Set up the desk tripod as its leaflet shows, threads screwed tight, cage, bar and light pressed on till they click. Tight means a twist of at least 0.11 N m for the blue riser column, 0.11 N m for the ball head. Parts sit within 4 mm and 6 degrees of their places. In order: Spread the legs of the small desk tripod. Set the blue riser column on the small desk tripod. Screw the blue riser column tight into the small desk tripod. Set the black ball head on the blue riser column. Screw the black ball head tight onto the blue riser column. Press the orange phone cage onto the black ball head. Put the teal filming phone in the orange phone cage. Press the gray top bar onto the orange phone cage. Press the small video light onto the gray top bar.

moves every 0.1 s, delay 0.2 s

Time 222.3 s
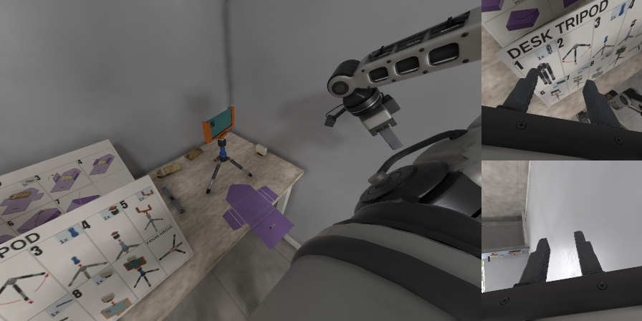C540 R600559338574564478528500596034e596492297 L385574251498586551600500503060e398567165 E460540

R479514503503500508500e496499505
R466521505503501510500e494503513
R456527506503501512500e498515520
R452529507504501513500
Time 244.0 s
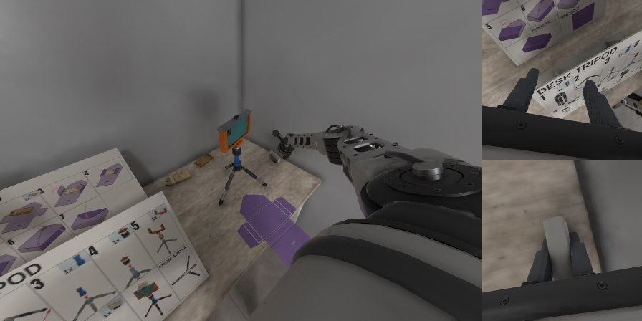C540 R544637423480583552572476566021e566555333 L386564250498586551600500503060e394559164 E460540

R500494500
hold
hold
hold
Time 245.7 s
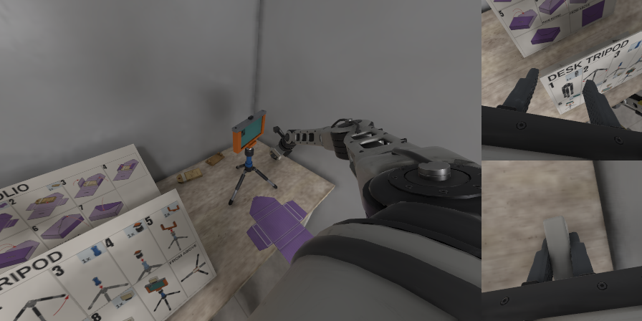C540 R544635423480583552572476566021e568553333 L386564250498586551600500503060e394559164 E460540

R491462502498489501500
R487451502498487501500
R486446500499486501500
R485447499499486502500
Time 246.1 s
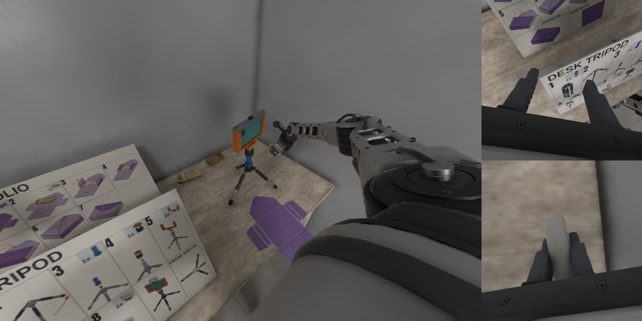C540 R540619423471584546560478577021e572547333 L386564250498586551600500503060e394559164 E460540

R485447497498485501500
R484447495497484501500
R484448493497483501500e494481505
R483449491498482501500e491481507
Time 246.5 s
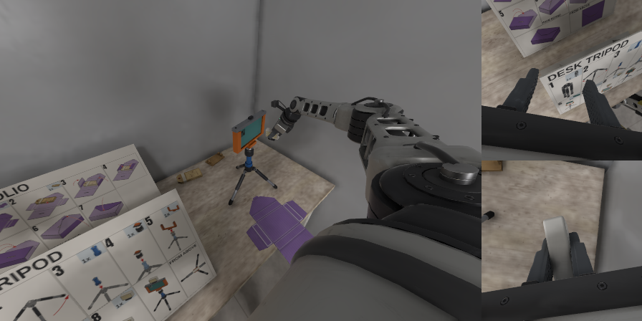C540 R535599422462584538544481588021e574540333 L386564250498586551600500503060e394559164 E460540

R484451490498482501500
R484456488497482501500
R484460486497481500500
R485462484497481500500
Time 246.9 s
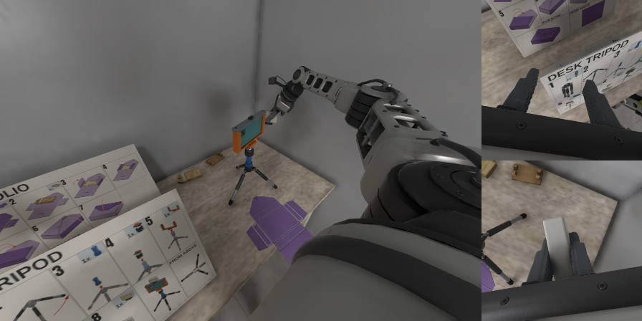C540 R528577418452585523519485597021e569533336 L386564250498586551600500503060e394559164 E460540

R486464483497482500500
R486467482497482500500
R486470480497481499500
R487473478497481499500
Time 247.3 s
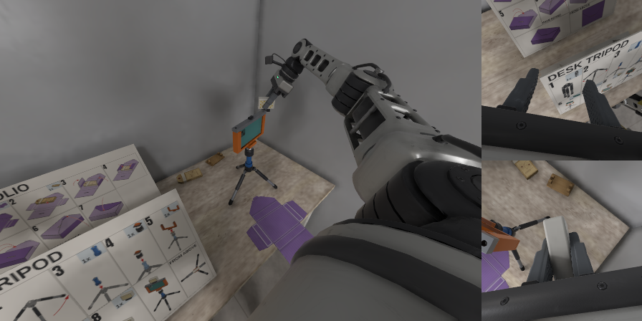C540 R522560411448585505491489599021e559526338 L386564250498586551600500503060e394559164 E460540

R487475477497481499500
R487478475498481499500
R487481473498482499500
R488484471497482499500
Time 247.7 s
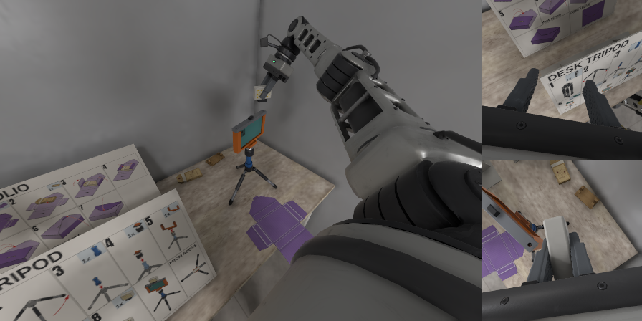C540 R515548400452586485459493591021e551519339 L386564250498586551600500503060e394559164 E460540

R488489467497481499500
R487495465498481498500e514503498
R489503463498482498500
R490510463497482499500
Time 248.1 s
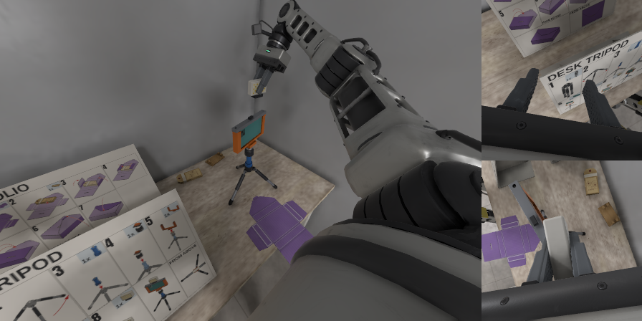C540 R510543386460587470435497576021e554519339 L386564250498586551600500503060e394559164 E460540

R493516472497485499500
R496517484498490499500
R499511493499495500500
R500504498
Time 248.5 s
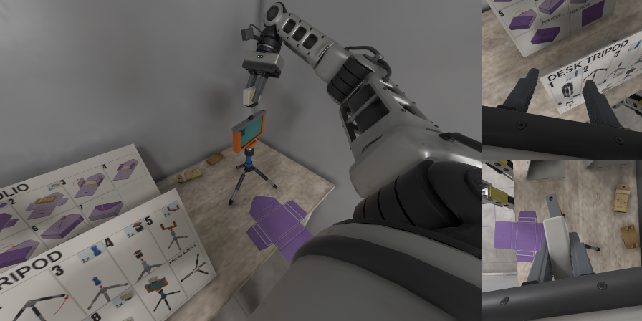C540 R507547374469586460421501561021e559524338 L386564250498586551600500503060e394559165 E460540

hold
hold
R500505501
R500510500
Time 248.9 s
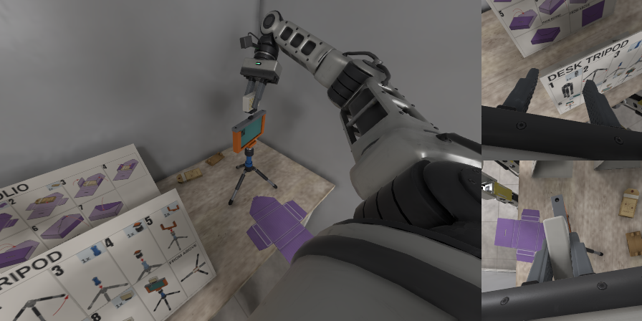C540 R507549373470586458419501559021e560524338 L386564250498586551600500503060e394559165 E460540

R501512500500501501500
R501512500
R500513500
R500514500
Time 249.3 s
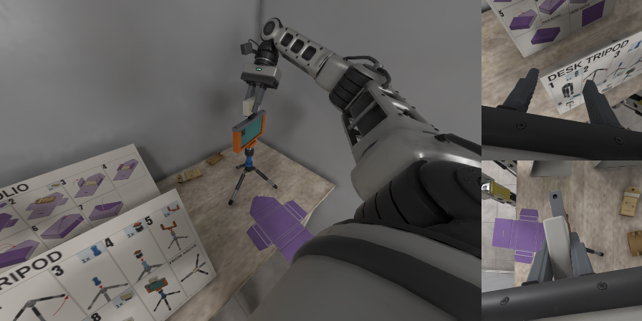C540 R507554373469586459420499560021e562527338 L386563250498586551600500503060e394559165 E460540

R500518501
R500521501
R500519501
hold
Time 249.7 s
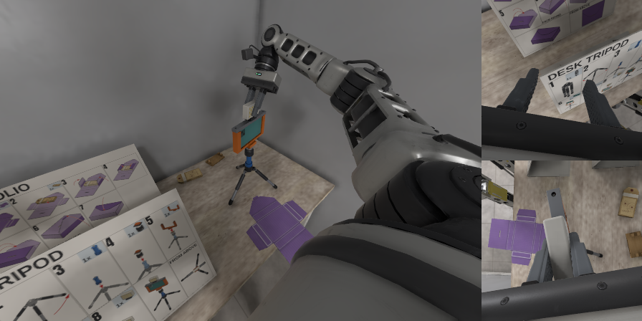C540 R507556374468586460420498560021e562528339 L386564250498586551600500503060e394559165 E460540

hold
R500514501
R500509501
R500505501
R500502500
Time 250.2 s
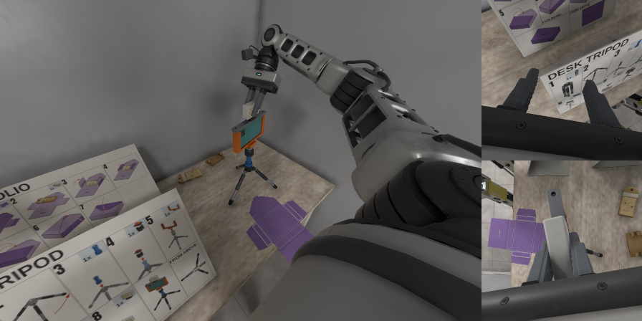C540 R507555374468586459420499560021e562528338 L386564250498586551600500503060e394559165 E460540

hold
R500502500500500499525
hold
hold
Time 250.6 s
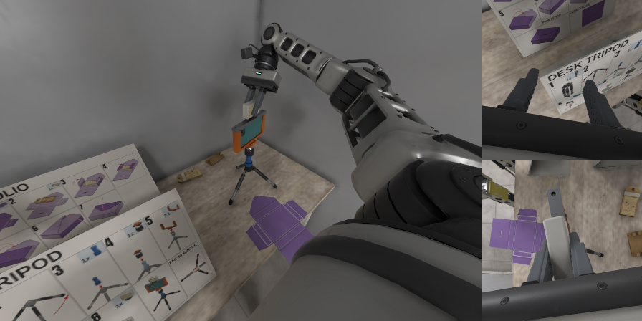C540 R507555373469586459420500560021e562528338 L386563250498586551600500503060e394559165 E460540

hold
hold
hold
R504489505e495490502
R508478510e490483502
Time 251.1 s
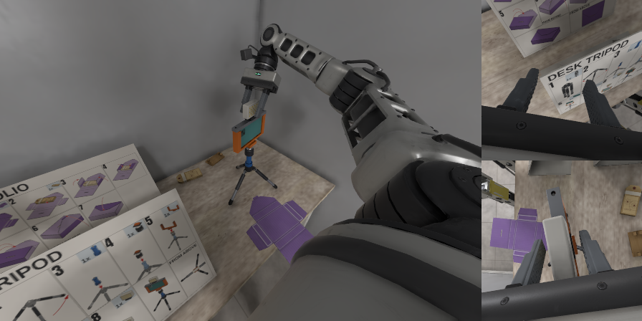C540 R507556373470586459420500560046e562528338 L386563250498586551600500503060e394559165 E460540

R508478511e488479501
R506482509e489477500
R506483508e489474499
R506484508499499500500e483472496
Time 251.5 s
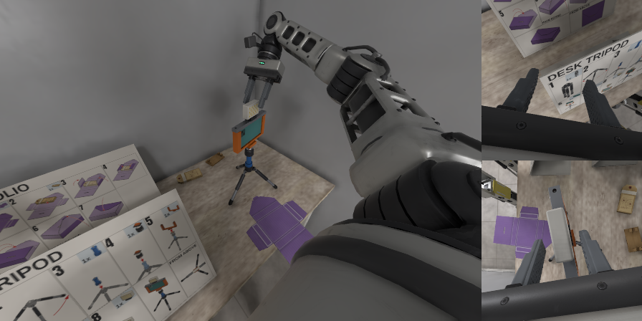C540 R510546378470586459420500560046e557519338 L386564250498586551600500503060e394559164 E460540

R504479507502500501500e487472495
R499467505508500503500e498475493
R491462499512499505500e511480490
R480467488515499507500e527486488
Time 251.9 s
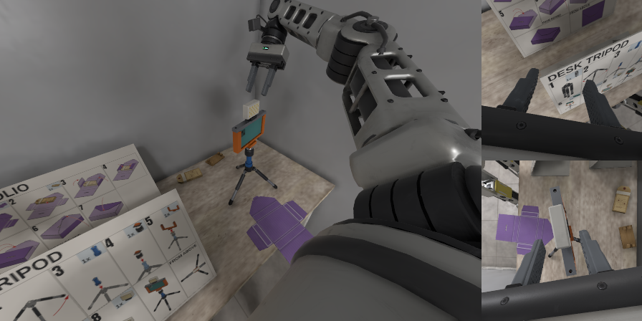C540 R511537380468587463420495559046e553508336 L386564250498586551600500503060e394559164 E460540

R473475480515499508500e534493487
R470480476515499509500e531498488
R469484475515499509500e525501491
R469487475515499510500e522503492
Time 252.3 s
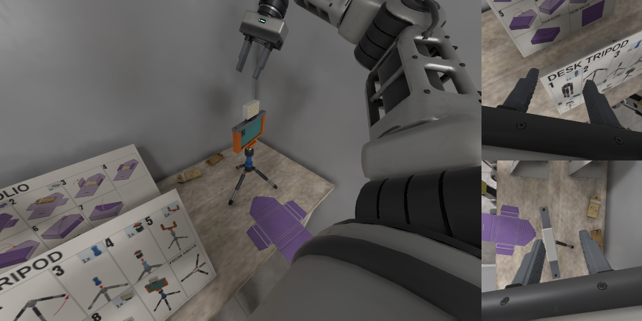C540 R499524372456589485421470553046e565503331 L386564250498586551600500503060e394559164 E460540

R469488475514499511500e518503493
R469489474514498511500
R469489474514498511500
R469490474513499511500
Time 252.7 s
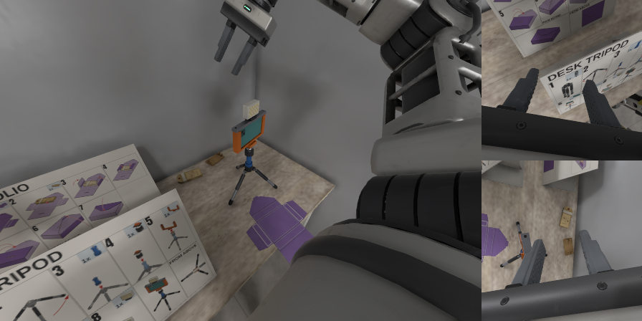C540 R487519362444583501426450544046e573504328 L386564250498586551600500503060e394559165 E460540

R468490472513499511500
R466490471513499512500e503496497
R465490469513498513500e500493497
R465491468512498512500e496491498
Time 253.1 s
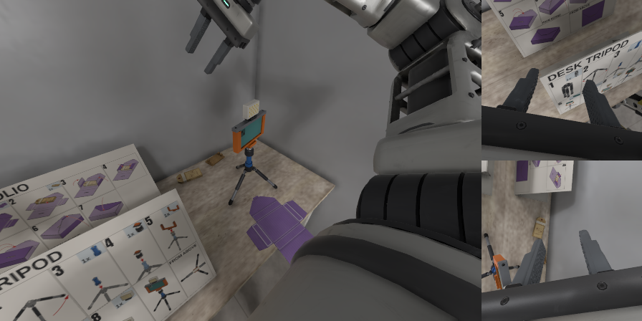C540 R471514348429568517437428529046e575504327 L386564250498586551600500503060e394559164 E460540

R469493472510499511500
R478495481508499509500
R488497490506499506500
R496499496503499503500
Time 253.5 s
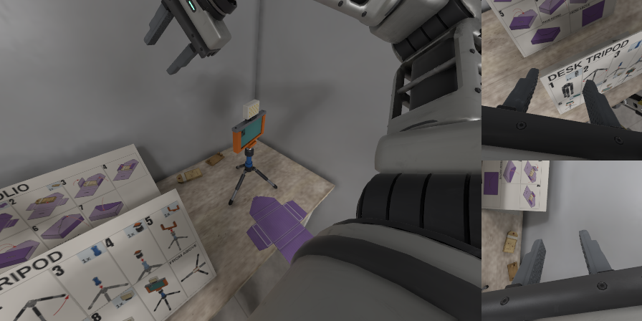C540 R459511337419554524449416516046e573501326 L386564250498586551600500503060e394559165 E460540

hold
R500500500
hold
hold
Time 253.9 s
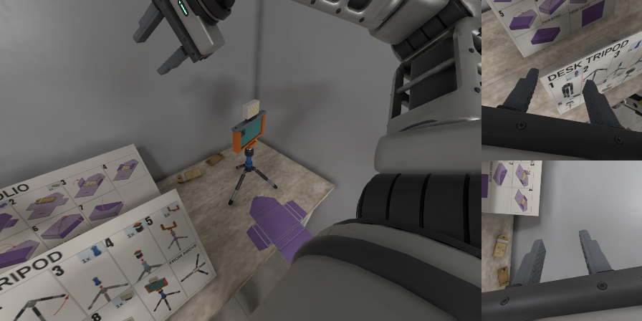C540 R459511336418552525450415515046e573501326 L386564250498586551600500503060e394559164 E460540

hold
hold
hold
hold
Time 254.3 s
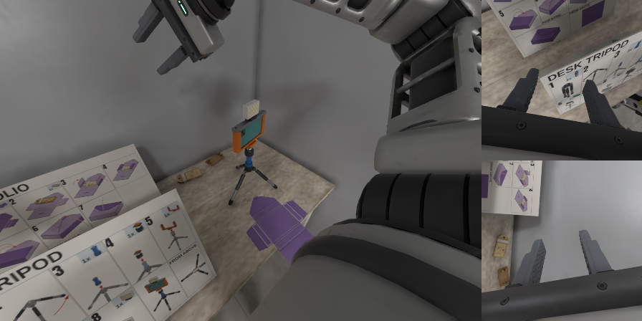C540 R458511336418552525450415515046e573501326 L386564250498586551600500503060e394559164 E460540

hold
hold
hold
hold
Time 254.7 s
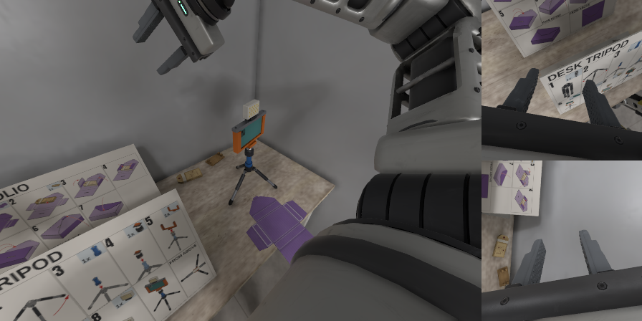C540 R458511336419552525450415515046e573501326 L386564250498586551600500503060e394559164 E460540

done
